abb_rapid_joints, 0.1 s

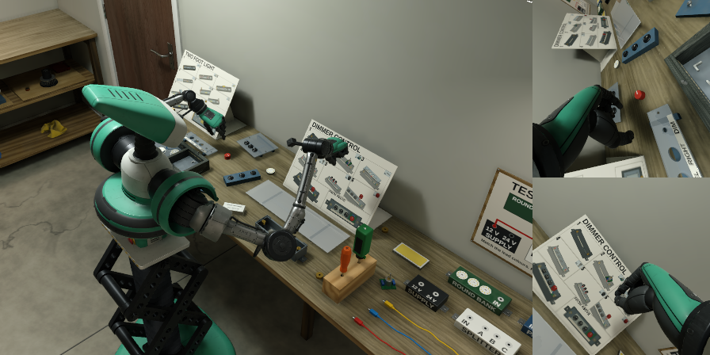R joints 54 48 -20 102 52 -75 3, 598 -279 1162, 35 -4 -94, 88 35 31, 0, tips 14 40 124, 18 53 126, 7 44 74, -10 40 66, -21 39 60. L joints 40 63 -30 87 96 -66 -75, 541 352 967, 34 9 -94, -26 97 0, 32, tips 15 -14 124, 15 -79 126, 6 -44 74, -10 -41 66, -21 -39 60. Torso joints 303. Base. Camera -535 -1212 2232, 51 59 -62, 76 -65 2
T_ROB_R: MoveAbsJ [54.2,47.6,-20.5,102.5,51.8,-75.5,3.4], vmax, fine, tool0;
T_ROB_R: g_MoveTo 0.0;
T_ROB_R: Set_thumb [13.8,40.0,124.0];
T_ROB_R: Set_index [18.2,52.5,126.1];
T_ROB_R: Set_middle [6.6,43.7,74.5];
T_ROB_R: Set_ring [-9.9,40.5,66.1];
T_ROB_R: Set_little [-21.4,39.0,59.8];
T_ROB_L: MoveAbsJ [40.0,63.1,-30.1,87.5,95.5,-65.8,-75.0], vmax, fine, tool0;
T_ROB_L: g_MoveTo 32.3;
T_ROB_L: Set_thumb [15.4,-14.1,124.2];
T_ROB_L: Set_index [15.3,-79.1,125.7];
T_ROB_L: Set_middle [6.1,-43.7,74.2];
T_ROB_L: Set_ring [-9.8,-40.5,65.6];
T_ROB_L: Set_little [-21.4,-38.8,59.8];
Set_torso [303.0];
Set_base [0.0,0.0,0.0];

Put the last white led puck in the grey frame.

T_ROB_R: MoveAbsJ [54.2,47.6,-20.5,102.6,51.8,-75.5,3.5], vmax, fine, tool0;
T_ROB_R: g_MoveTo 0.5;
T_ROB_R: Set_thumb [14.8,49.0,120.0];
T_ROB_R: Set_index [19.2,40.5,121.1];
T_ROB_R: Set_middle [6.6,43.7,72.5];
T_ROB_R: Set_ring [-9.9,40.5,65.1];
T_ROB_R: Set_little [-21.4,39.0,58.8];
T_ROB_L: MoveAbsJ [39.8,63.2,-30.0,87.6,95.7,-65.7,-75.1], vmax, fine, tool0;
T_ROB_L: g_MoveTo 32.7;
T_ROB_L: Set_thumb [15.6,-14.1,124.3];
T_ROB_L: Set_index [15.3,-78.9,125.7];
T_ROB_L: Set_middle [6.1,-43.7,74.7];
T_ROB_L: Set_ring [-9.8,-40.6,65.7];
T_ROB_L: Set_little [-21.2,-38.7,59.8];
Set_base [-2.0,-53.5,-0.1];
